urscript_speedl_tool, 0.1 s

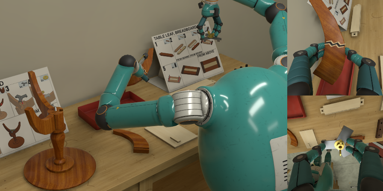R 304 746 2050, -1 100 0, 83 1 56, 53, tips 0 -34 145, 12 37 147, -12 36 147. L -1 912 1983, 23 55 81, 69 50 -53, 45, tips 0 30 146, 12 -31 146, -12 -34 146. Base. Camera 1122, 1 46 89, 100 -1 0

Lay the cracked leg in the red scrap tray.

speedl(in_tool([0.000, 0.000, 0.000, 0.00, 0.00, 0.00]), a=5) # right
rq_move(178) # right
set_thumb([0.000, 0.000, 0.000]) # right
set_index([0.000, 0.000, 0.000]) # right
set_middle([0.000, 0.000, 0.000]) # right
speedl(in_tool([-0.227, -0.091, 0.059, -0.62, -0.77, -0.43]), a=5) # left
rq_move(193) # left
set_thumb([0.000, 0.000, 0.000]) # left
set_index([0.000, 0.000, 0.000]) # left
set_middle([0.000, 0.000, 0.000]) # left
set_base([0.000, 0.000, 0.00])
